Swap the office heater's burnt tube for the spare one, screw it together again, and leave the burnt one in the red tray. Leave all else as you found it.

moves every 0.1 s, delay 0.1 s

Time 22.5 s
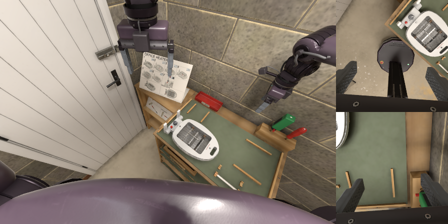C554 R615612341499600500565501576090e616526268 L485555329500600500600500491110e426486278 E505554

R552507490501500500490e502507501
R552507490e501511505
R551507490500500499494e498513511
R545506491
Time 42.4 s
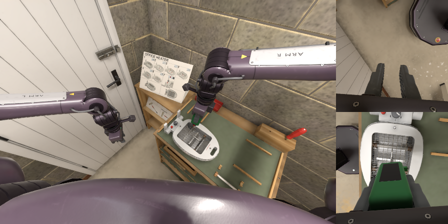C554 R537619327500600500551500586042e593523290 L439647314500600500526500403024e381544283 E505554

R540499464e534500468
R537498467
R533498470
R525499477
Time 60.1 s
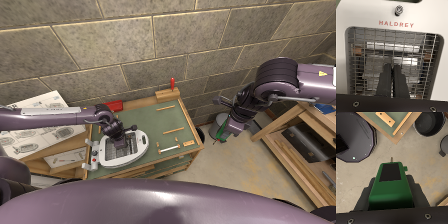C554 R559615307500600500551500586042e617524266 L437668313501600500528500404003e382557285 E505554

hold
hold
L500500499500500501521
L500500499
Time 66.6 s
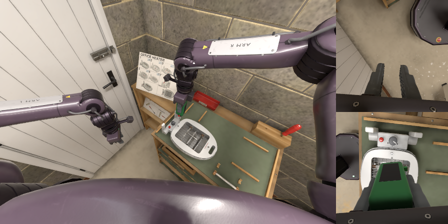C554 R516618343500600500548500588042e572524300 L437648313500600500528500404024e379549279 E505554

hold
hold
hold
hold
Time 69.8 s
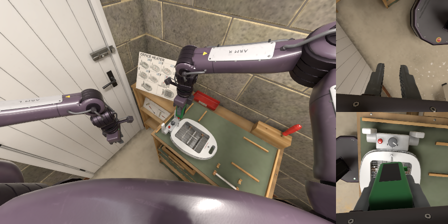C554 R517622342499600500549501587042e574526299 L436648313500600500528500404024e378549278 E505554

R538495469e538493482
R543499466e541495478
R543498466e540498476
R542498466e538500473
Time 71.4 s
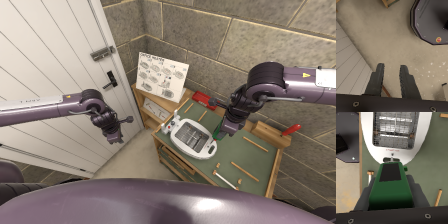C554 R557619309499600500548500588042e615525269 L436648313500600500528500404024e378549279 E505554

R500514500
R499516500500500499500
R499514500
R500511499501500500500
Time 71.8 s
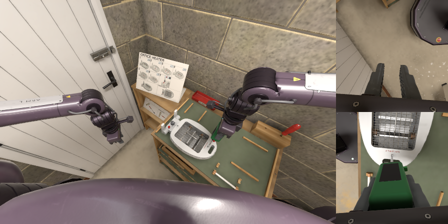C554 R557624309500600500548500588042e614527272 L436648313500600500528500404024e378549279 E505554

R500508498
R500506498
R500506498
hold
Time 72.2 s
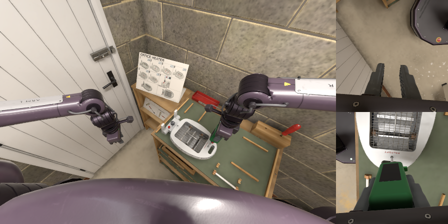C554 R557628309501600500548500588042e614529274 L436648313500600500528500404024e378549279 E505554

hold
hold
hold
hold
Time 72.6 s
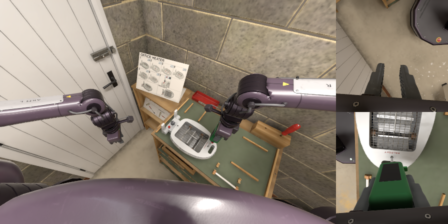C554 R557628310501600500549499587042e614529274 L436648314500600500528500404024e378549280 E505554

hold
hold
hold
hold
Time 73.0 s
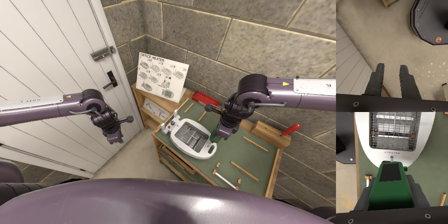C554 R557628310501600500550500587042e614529274 L436648314500600500528500404024e378549280 E505554

hold
hold
hold
hold
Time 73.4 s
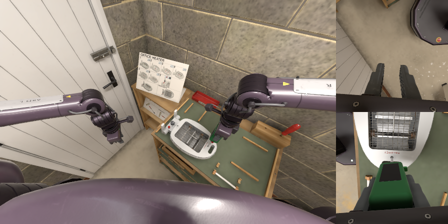C554 R557628310501600500552500586042e614529274 L436648314500600500528500404024e378549280 E505554

hold
hold
hold
hold
R501501499
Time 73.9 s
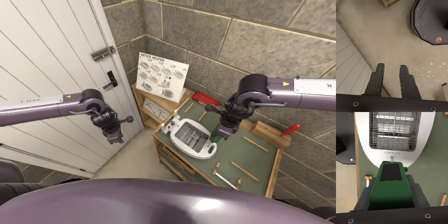C554 R557628310500600500550500587042e614529274 L436648313500600500528500404024e378549280 E505554

R500496499
R500489498
R500481498e499490495
R500474498e500487493
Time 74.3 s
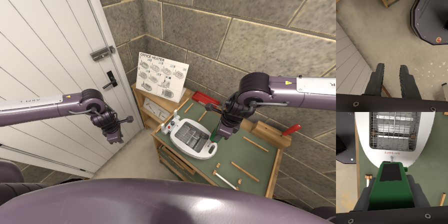C554 R556626309500600500550500587042e614529273 L436648313500600500528500404024e378549279 E505554

R501470496e500488492
R501475497
R500483499
R500491501
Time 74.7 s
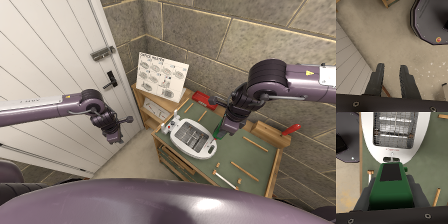C554 R557616309500600501548499588042e615524270 L436648313500600500528500404024e378549280 E505554

R500497501
hold
hold
hold
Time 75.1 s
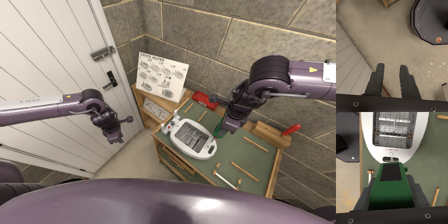C554 R557615309500600500548500588042e615523269 L436648313500600500528500404024e378549279 E505554

hold
hold
R500499498
hold
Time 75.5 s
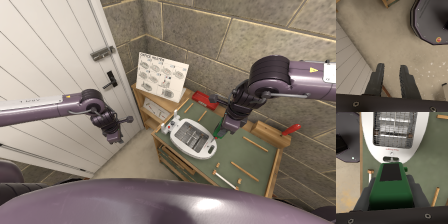C554 R557614309500600500548500588042e615523269 L436648313500600500528500404024e378549279 E505554

hold
R500498499
hold
B500500498
B500500491
B500500481
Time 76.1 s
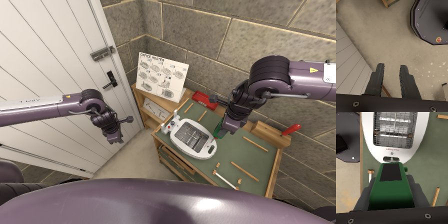C554 R556614309500600500548500588042e615523269 L436648313500600500528500404024e378549279 E505554

B500500471
B500500462
B500500453
B500500445
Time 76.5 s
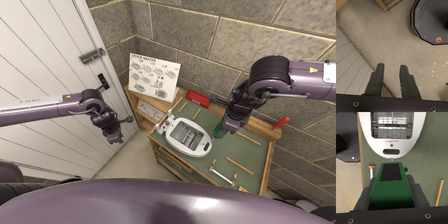C554 R557614309500600500548500588042e615523269 L436648313500600500528500404024e378549279 E505554

B500500439
B500500433
B500500428
B500500425
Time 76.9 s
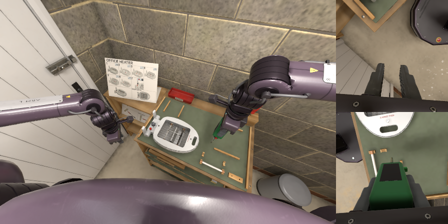C554 R557614309500600500548500588042e615523269 L436648313500600500528500404024e378549279 E505554

B500500423
B500500422
B500500421
B500500423
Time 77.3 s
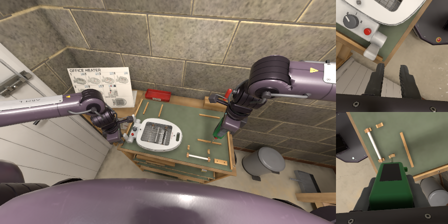C554 R556614309500600500548500588042e615523269 L436648313500600500528500404024e378549279 E505554

B500500426
B500500430
B500500436
B500500442
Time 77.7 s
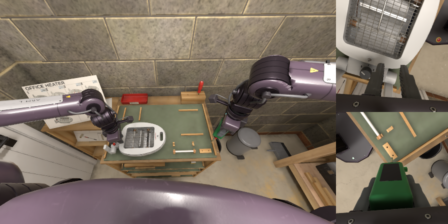C554 R556614309500600500548500588042e614523269 L436648313500600500528500404024e378549279 E505554

B500500449
B500500457
B500500466
B500500476
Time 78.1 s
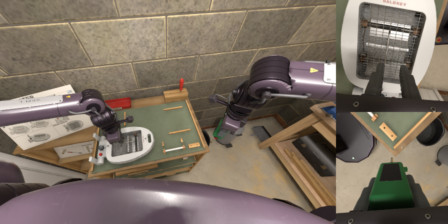C554 R556614309500600500548500588042e614523269 L436648313500600500528500404024e378549279 E505554

B500500485
hold
hold
L500501499 B500500500
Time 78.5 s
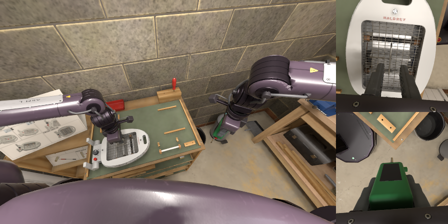C554 R556614309500600500548500588042e614523269 L436648313500600500528500404024e378549279 E505554

L501507500
L502515500
L504524500500501500500
L504529502
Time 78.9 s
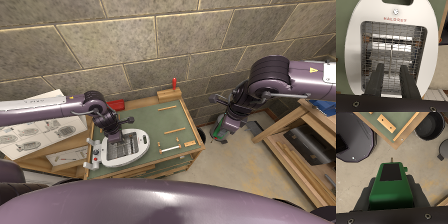C554 R557614309500600500548500588042e615523269 L437651313500600500528500404024e379550281 E505554

L503530501
L502527500
L500522499
L500516498
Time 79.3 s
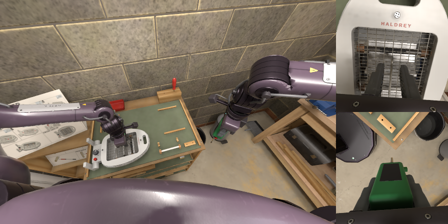C554 R556614309500600500548500588042e615523269 L438664314500600500527500404024e382555285 E505554

L500508498
hold
hold
L500499499500500500476
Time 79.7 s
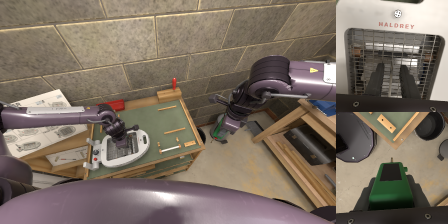C554 R556614309500600500548500588042e615523269 L438669314500600500527500404024e383557286 E505554

hold
hold
hold
hold
L501499499
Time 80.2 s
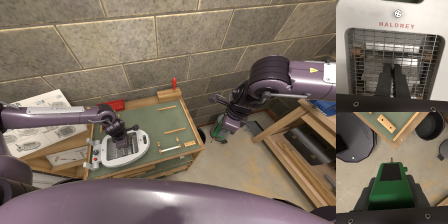C554 R556614309500600500548500588042e615523269 L438669314500600500527500404004e383557286 E505554

hold
L500499499
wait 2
L500494499e502495503
L500490499
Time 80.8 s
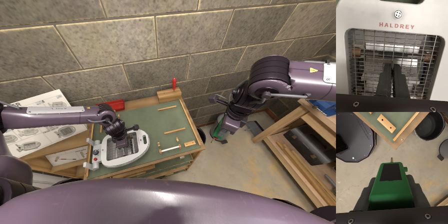C554 R556614309500600500548500588042e615523269 L438669314500600500527500404003e383557286 E505554

L500489499
L500489498
L500493498
hold
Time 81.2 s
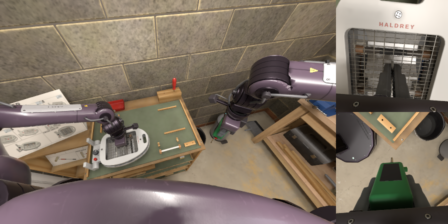C554 R556614309500600500548500588042e615523269 L438665314500600500527500404003e382555286 E505554

hold
L502491500
L505483503
L516484512
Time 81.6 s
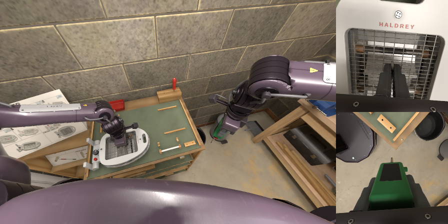C554 R557614309500600500548500588042e615523269 L438663314500600500527500404003e382554285 E505554

L528490522
L537495529
L542498532
L543500533e544502535
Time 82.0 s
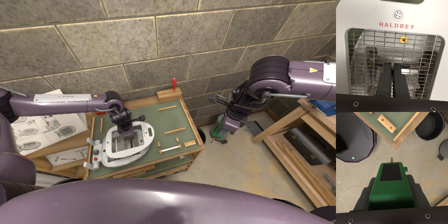C554 R557614309500600500548500588042e615523269 L449659324500600500527500404003e391554296 E505554

L542500533501501500500
L541499533
L541499532
L541499532
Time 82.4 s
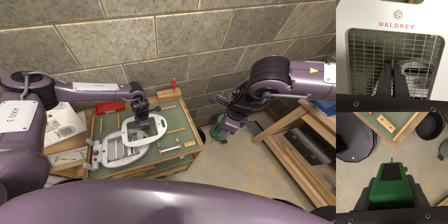C554 R556615309500600500548500588042e614523268 L468659338500600500526500404003e410555308 E505554

L541499533
L541499533
L540500532
L535506529
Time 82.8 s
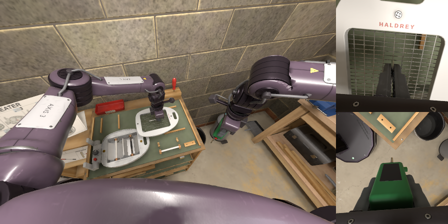C554 R556614309500600500548500588042e614523268 L486660354500600500526500404003e432558315 E505554

L528513523501501500500
L516522513
L505528505
L499528501
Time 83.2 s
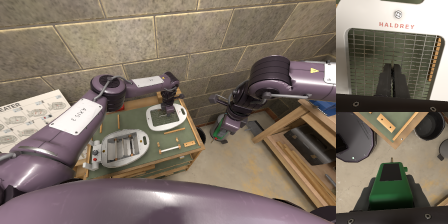C554 R556615309500600500548500588042e614523268 L499666364500600500525500403003e454565313 E505554

L497522499
L497515498
L498511497
L498509497
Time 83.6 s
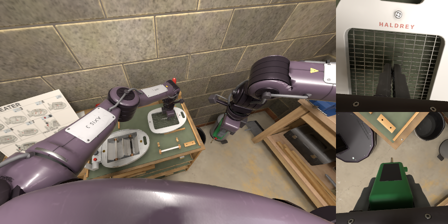C554 R556614309500600500548500588042e614523268 L500677365500600500525500403003e462572310 E505554

L498506497e514508492
L497503497e510505495
Le506503497
hold
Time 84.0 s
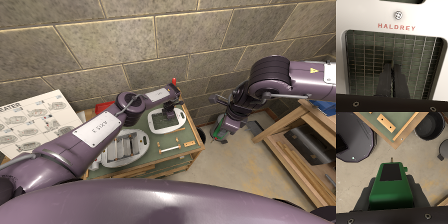C554 R556615309500600500548500588042e614523268 L499681365500600500525500403003e466575308 E505554

hold
L498499496500500500523
hold
hold
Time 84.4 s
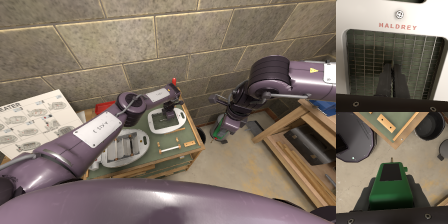C554 R556614309500600500548500588042e614523269 L500680365500600500525500403003e466575308 E505554

hold
hold
hold
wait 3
L497489497
